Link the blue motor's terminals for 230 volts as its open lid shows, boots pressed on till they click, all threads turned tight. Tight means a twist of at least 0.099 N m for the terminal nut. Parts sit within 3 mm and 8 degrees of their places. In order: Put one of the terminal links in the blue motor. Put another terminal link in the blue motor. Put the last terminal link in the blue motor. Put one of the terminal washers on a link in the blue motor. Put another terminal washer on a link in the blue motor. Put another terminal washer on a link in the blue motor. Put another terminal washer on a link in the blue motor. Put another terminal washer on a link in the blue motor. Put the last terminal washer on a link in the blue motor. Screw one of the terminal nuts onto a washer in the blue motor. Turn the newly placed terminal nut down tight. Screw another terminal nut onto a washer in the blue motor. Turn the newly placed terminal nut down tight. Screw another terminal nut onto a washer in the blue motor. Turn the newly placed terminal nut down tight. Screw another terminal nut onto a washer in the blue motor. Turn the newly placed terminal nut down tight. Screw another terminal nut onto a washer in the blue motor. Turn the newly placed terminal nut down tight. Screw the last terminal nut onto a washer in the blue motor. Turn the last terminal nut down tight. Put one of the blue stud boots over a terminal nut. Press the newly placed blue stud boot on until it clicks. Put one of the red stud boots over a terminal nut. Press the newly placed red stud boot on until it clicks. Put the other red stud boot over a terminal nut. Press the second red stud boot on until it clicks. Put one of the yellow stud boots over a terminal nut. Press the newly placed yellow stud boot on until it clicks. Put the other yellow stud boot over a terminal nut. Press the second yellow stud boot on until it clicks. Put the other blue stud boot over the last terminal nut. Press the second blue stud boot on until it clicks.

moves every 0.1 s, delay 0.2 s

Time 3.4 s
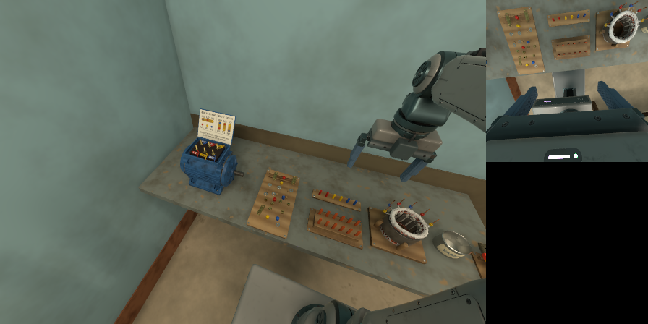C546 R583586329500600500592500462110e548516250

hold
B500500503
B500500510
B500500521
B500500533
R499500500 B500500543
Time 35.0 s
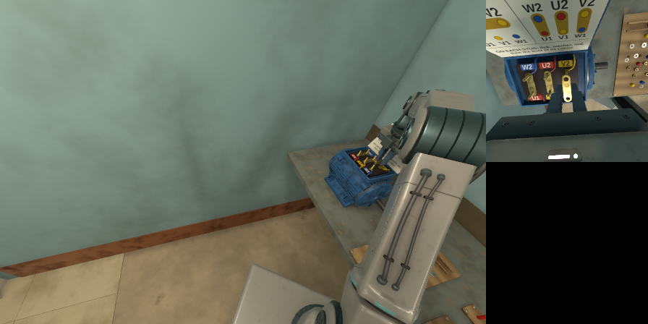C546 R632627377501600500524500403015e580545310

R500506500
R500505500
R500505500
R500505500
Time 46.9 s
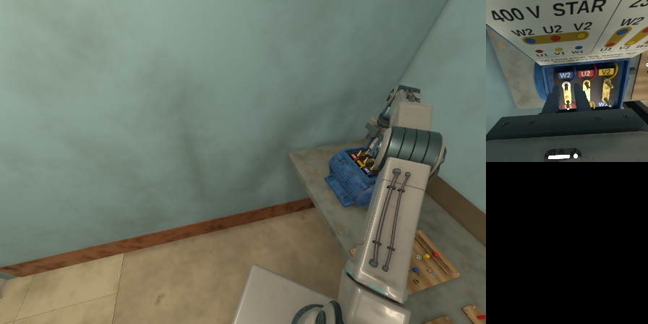C546 R632625395501600500525500403025e584561321

R517485448
R518493446
R518502445
R517508445
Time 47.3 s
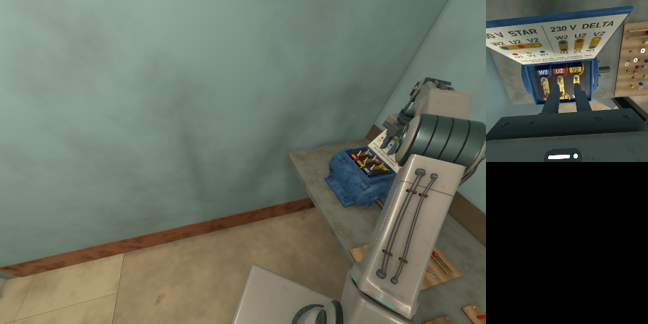C546 R638618378501600501524500403025e584545308

R517513446
R517518448
R517522449
R516525451
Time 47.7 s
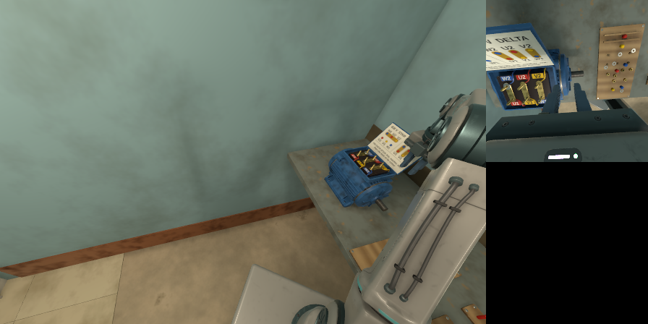C546 R645622356501600500525500403025e584537297

R515529452
R515532454500500501500
R514535456
R513538459
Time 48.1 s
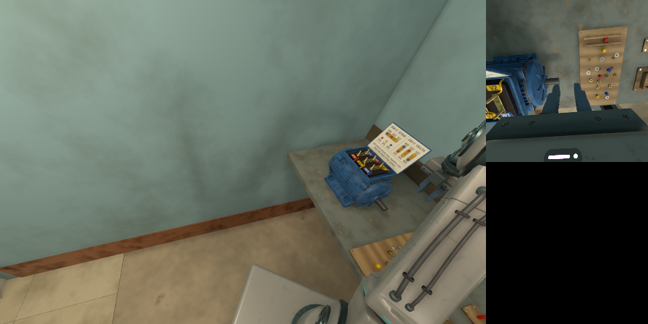C546 R652633336501600500525500403025e588535291

R512541462
R511544465
R510547469
R508548474
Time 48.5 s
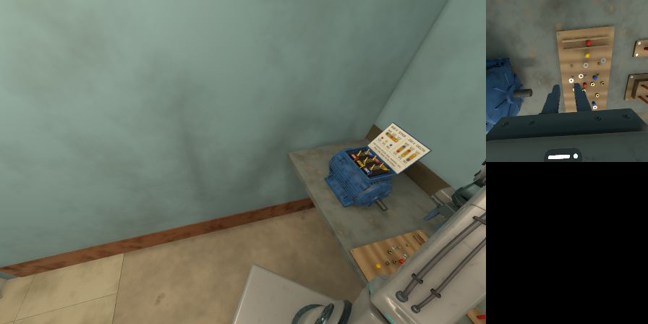C546 R658649319500600500525501403025e596539288

R506545482
R503540488
R502530494
R501520498
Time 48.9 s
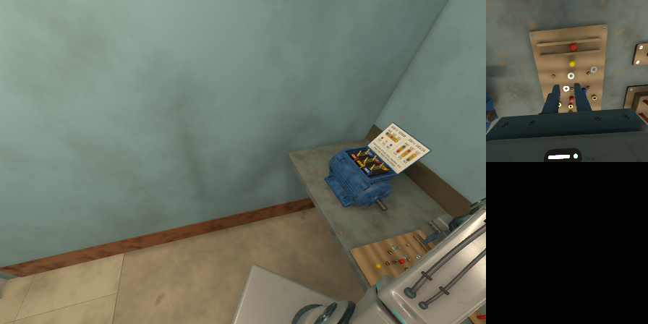C546 R661668310500600500525500403025e606547289

R501509500
R500503500
hold
hold
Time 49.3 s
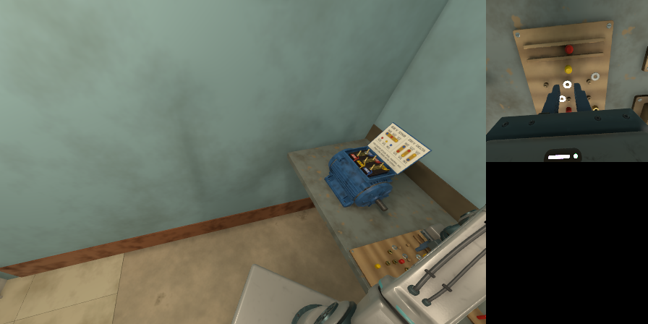C546 R661676309500600500525500403025e608550290

R500505500
R499510500
R500512500
R500509500
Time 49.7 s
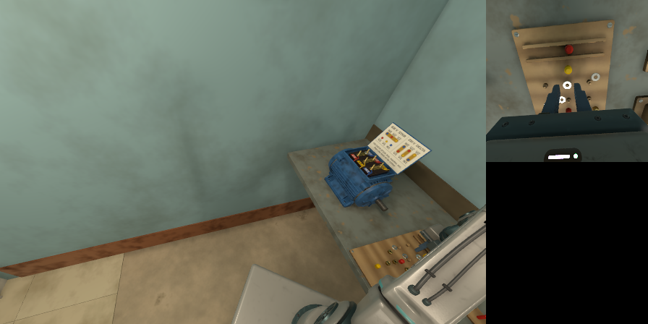C546 R661678309500600500525500403025e609551290

R500505500
hold
R500500500
R500500500500500500475
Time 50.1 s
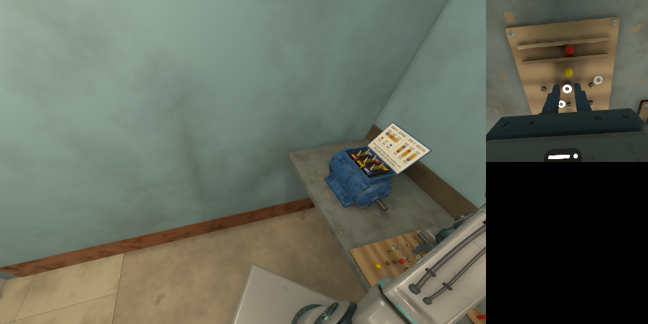C546 R661680309500600500525500403025e610552291

hold
hold
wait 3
R500492500
R499483502
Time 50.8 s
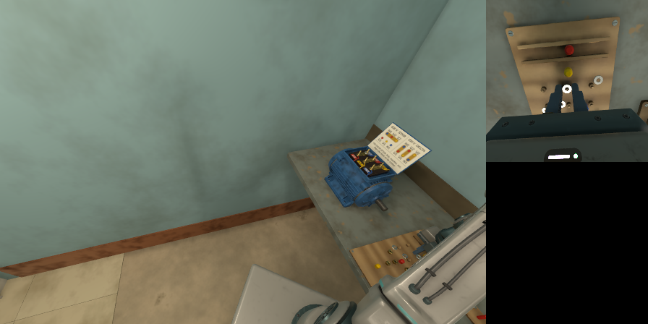C546 R661680309500600500525500403017e610552291

R496470508
R493461515
R490455522
R488453528
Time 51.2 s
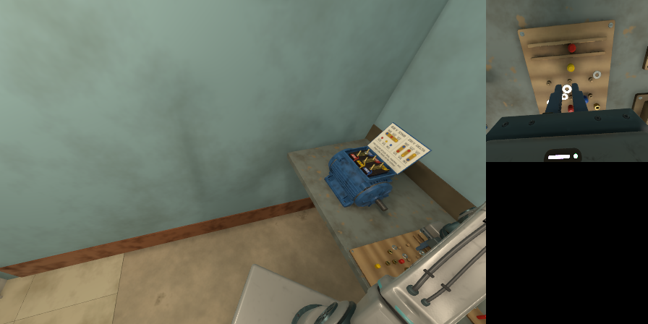C546 R659669312500600500525500403017e604546290

R485454534
R484456537
R483459538
R482461540
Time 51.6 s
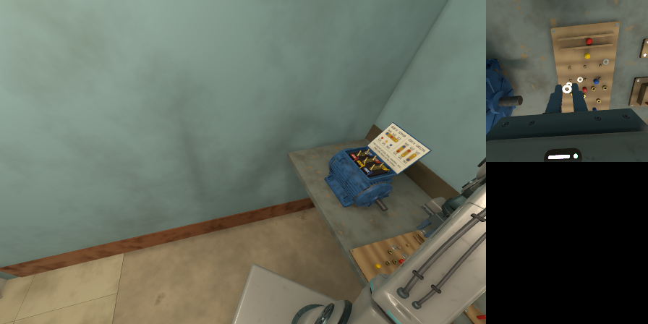C546 R654650325500600500525500403017e593538291

R481463542500500500500
R481466544
R480468546
R479471547500500500500
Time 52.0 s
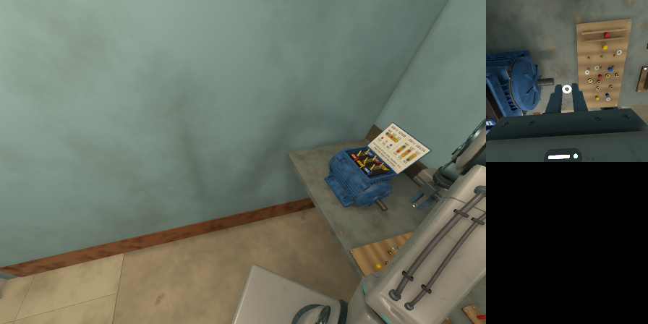C546 R645633344500600500524500403017e585535294

R478474548
R478478550
R478482551
R477488552
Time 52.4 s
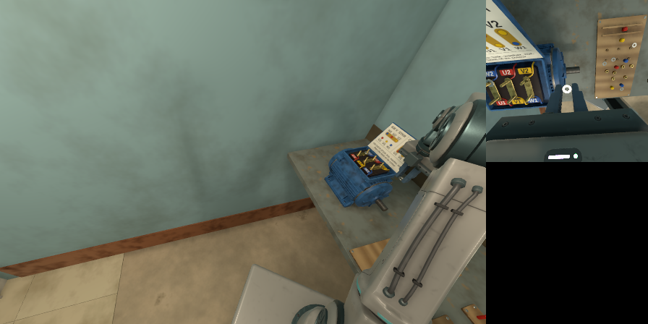C546 R637624361500600500524500403017e580538301

R477495553
R477502552
R480509546
R483514537
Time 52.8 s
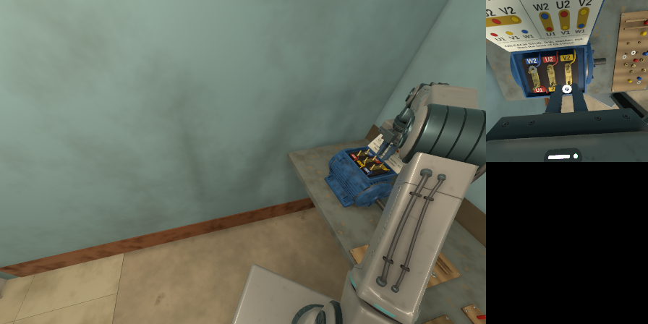C546 R627621383500600500524500403017e578546312

R489514525
R493511516
R497506508
hold
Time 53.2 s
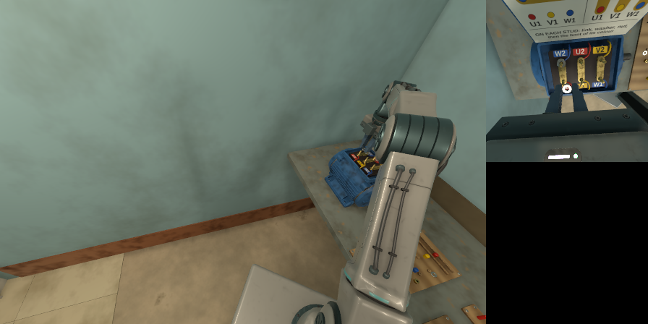C546 R622626395500600500524500403017e578554320

hold
hold
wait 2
R501502499500500499500
R501504499
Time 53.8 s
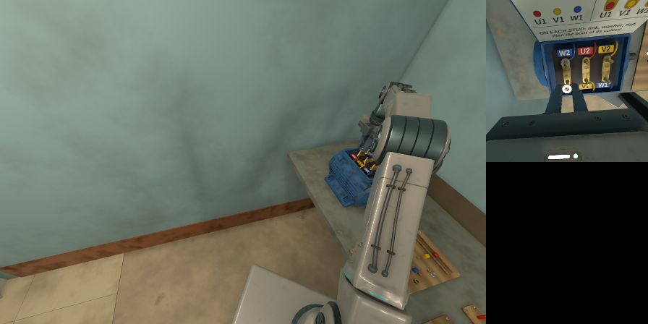C546 R621627395500600500524500403017e578555320

R500505499
R500506500
R500506500
R500505500
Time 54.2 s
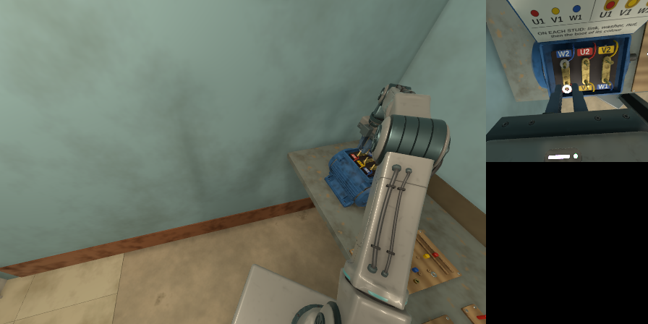C546 R622629395501600500524500403017e578555320

R500505500
R500505500
R500506500
R500505500
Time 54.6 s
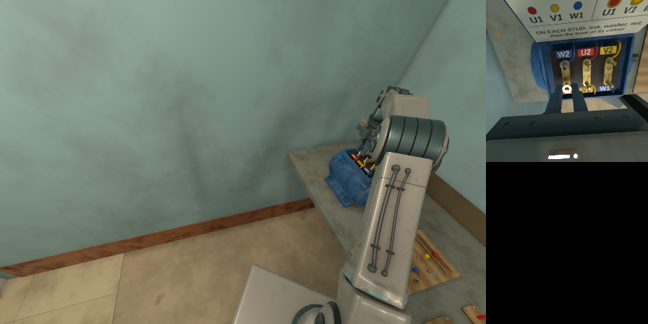C546 R622631395501600500524500403017e578556321

R500505500
R500505500
R500506500
R500506500
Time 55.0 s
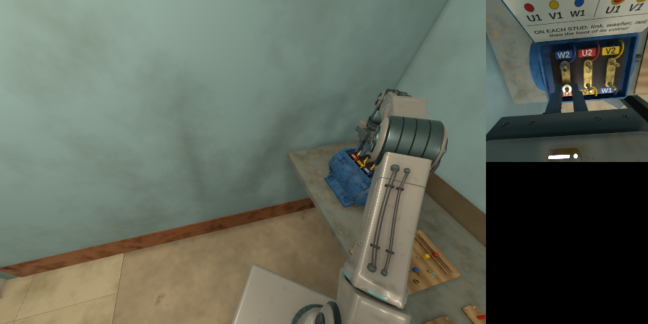C546 R622633395501600500524500403017e578556321

hold
hold
R500501500500500500510
R500501500500500500508
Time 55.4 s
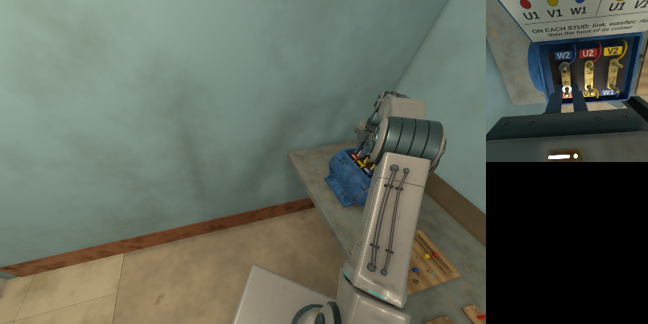C546 R622634395501600500524500403017e578557321

hold
hold
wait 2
R500492500
R500484499
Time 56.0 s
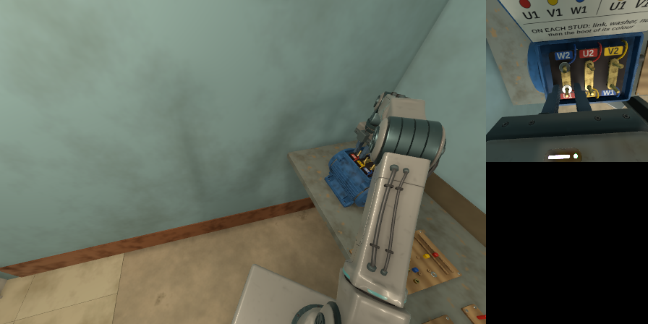C546 R622635395501600500524500403025e578557321

R500473494
R500468486
R499472470
R499482454
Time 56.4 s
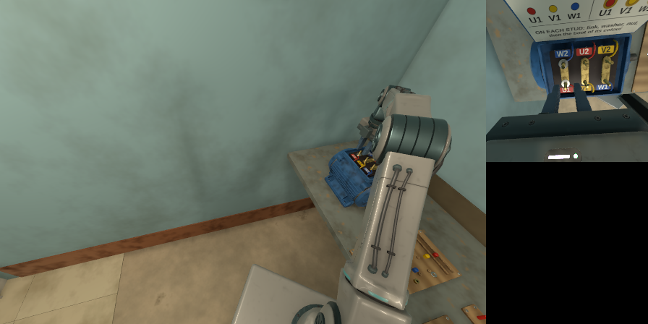C546 R622625393501600500524500403025e577552318

R498492445
R498499443
R498505444
R499509444
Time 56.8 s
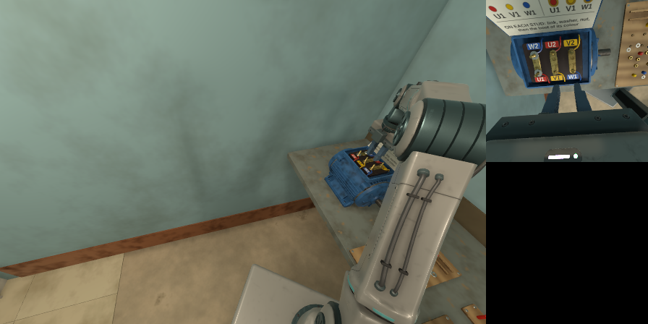C546 R621621369501600501524500403025e573537303

R499512444
R499514445
R498517446
R498519447
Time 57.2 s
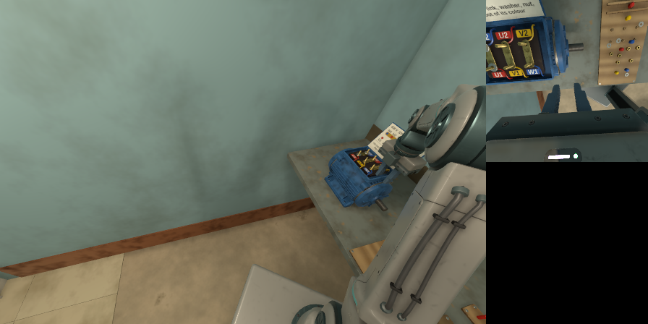C546 R621626349501600501524500403025e569528289

R499521448
R499522448
R498524449
R498526450
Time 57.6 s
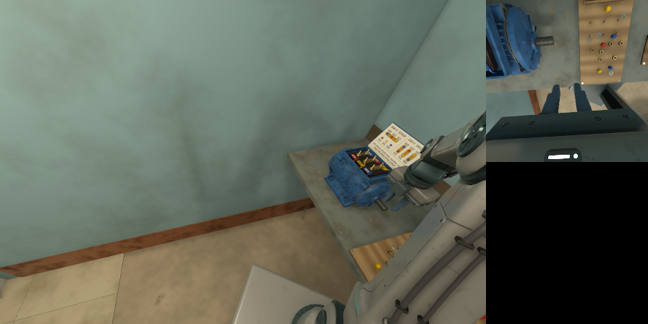C546 R620634328501600501524500403025e568523280

R499529452
R499531454
R499534456
R498537458
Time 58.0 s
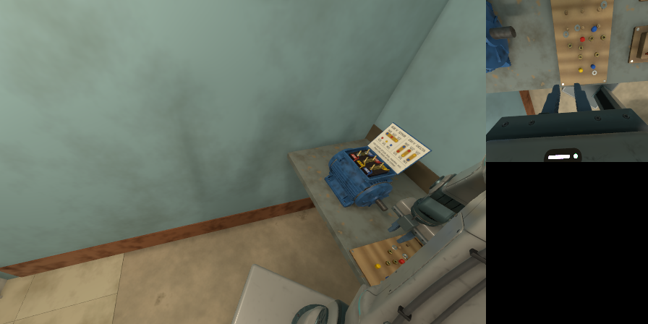C546 R620646308501600501524500403025e570522275

R499541462500500501500
R499543467
R500541476
R499536485
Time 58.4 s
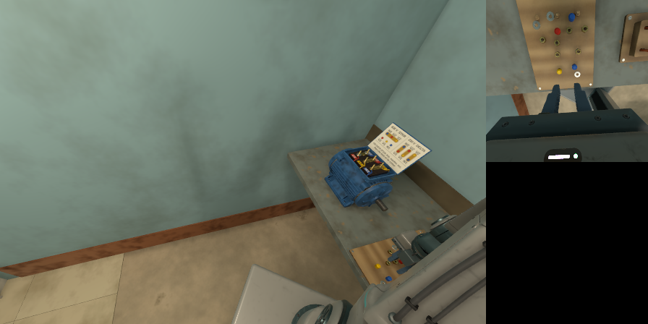C546 R620663292500600501524501403025e582526277

R499527493
R500518497
R500509499
hold
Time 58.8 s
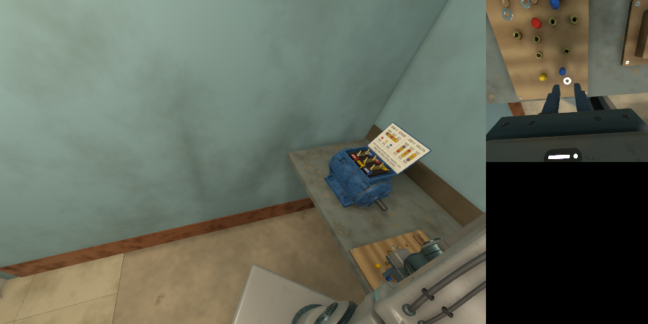C546 R619675288500600500525500403025e593533279

hold
hold
R501505501
R501511501
R501514501
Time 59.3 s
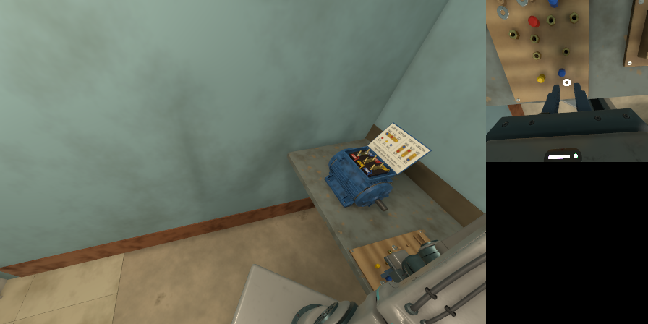C546 R620676288500600500524500403025e595534280

R500513500
R500511500
R500508500
R500504500
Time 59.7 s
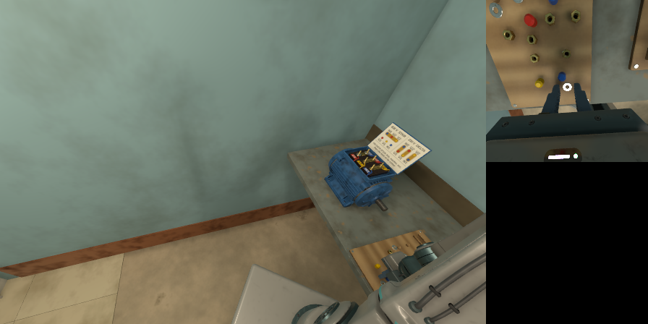C546 R620681288500600500524500403025e600538281

hold
R499500500500500500475
hold
hold
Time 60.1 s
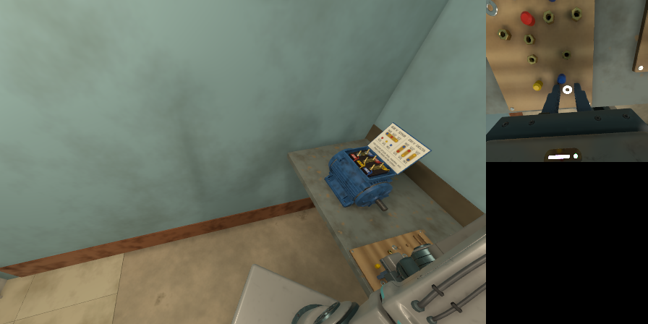C546 R620683288500600500525500403023e601538281

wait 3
R501493501
R501485503
R501473509
R502465516
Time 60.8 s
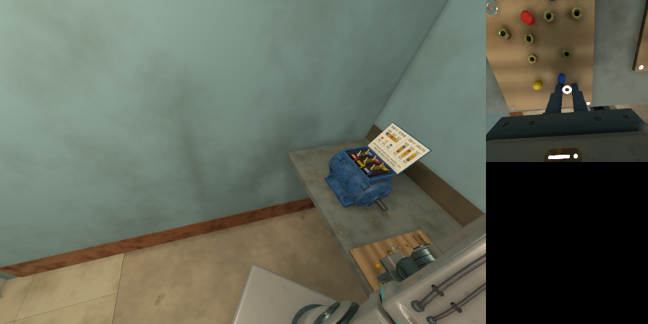C546 R620681288500600500524500403017e598536281

R504459525499500500500
R505458532
R505459537
R506461539
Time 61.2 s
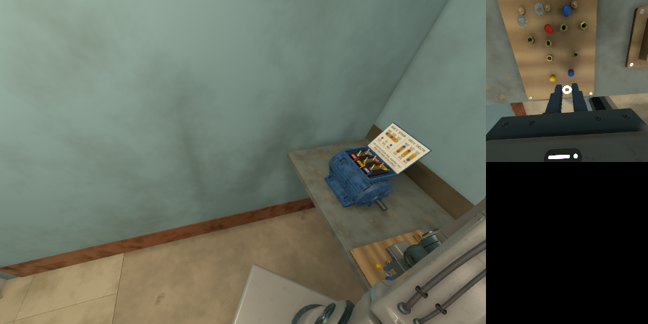C546 R621666296500600500524500403017e582528282

R507463541
R507464543
R507466545
R507468546
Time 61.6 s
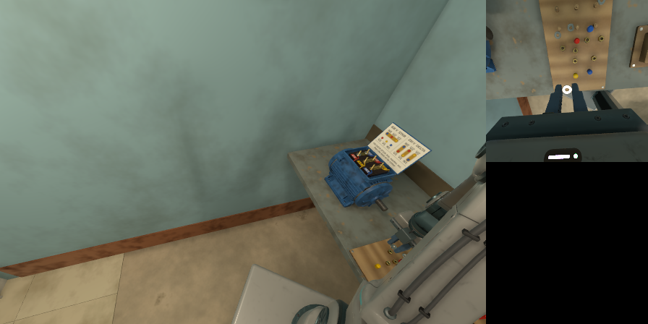C546 R623650312500600500524500403017e573525282

R507470547
R507471547
R507472549
R507474550
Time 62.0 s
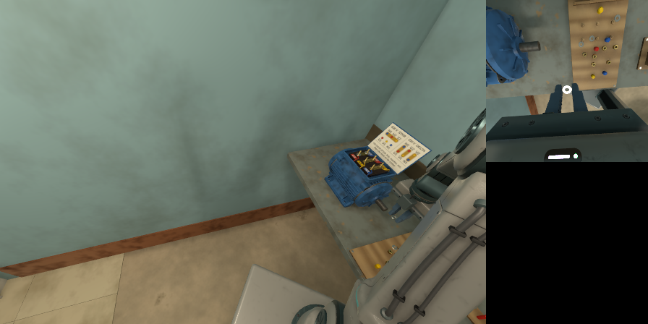C546 R626636331500600499524499403017e571527287

R507477551
R508479551
R509482552
R508486553
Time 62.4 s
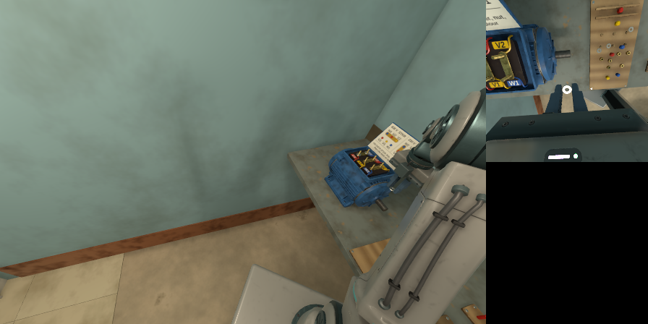C546 R628626352500600499524499403017e573532296

R508492554501500499500
R508498553
R507506546
R506513536
